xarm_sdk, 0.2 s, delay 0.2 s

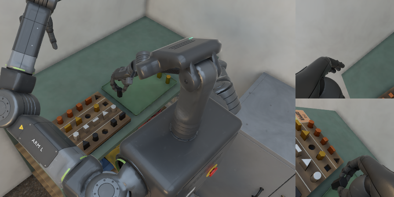R 460 -183 121, 0 0 -100, 92 40 0, 16, tips 14 32 123, 24 64 125, 6 63 124, -10 43 56, -22 41 51. L 565 50 454, 0 0 -100, -100 0 0, 96, tips 15 12 123, 21 -106 124, 4 -106 125, -13 -107 122, -28 -104 102. Base. Camera -172 323 992, 44 -49 -75, -69 -72 7
right.set_servo_cartesian([459.9, -183.4, 121.4, -179.9, 0.0, 113.5])
right.set_gripper_position(145)
right.move_thumb(14.5, 31.7, 123.5)
right.move_index(24.3, 63.5, 125.2)
right.move_middle(6.3, 62.7, 124.2)
right.move_ring(-10.2, 43.2, 55.8)
right.move_little(-21.8, 41.5, 50.6)
left.set_servo_cartesian([565.5, 49.7, 454.0, 179.9, 0.0, -90.0])
left.set_gripper_position(850)
left.move_thumb(15.1, 12.0, 123.1)
left.move_index(21.1, -105.7, 124.2)
left.move_middle(4.0, -106.2, 125.3)
left.move_ring(-12.5, -106.9, 121.5)
left.move_little(-28.1, -104.4, 102.2)
base.move(0.0, 0.0, 0.0)

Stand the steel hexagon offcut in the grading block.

right.set_servo_cartesian([413.6, -88.9, 121.7, -179.9, -0.1, 131.9])
right.set_gripper_position(12)
right.move_thumb(17.5, 49.6, 117.5)
right.move_index(21.4, 51.9, 121.5)
right.move_middle(6.3, 57.1, 122.3)
right.move_ring(-10.3, 42.9, 55.8)
right.move_little(-21.4, 41.5, 50.6)
left.set_servo_cartesian([565.4, 49.8, 454.2, 180.0, 0.0, -90.0])
base.move(-0.1, -0.1, 0.0)
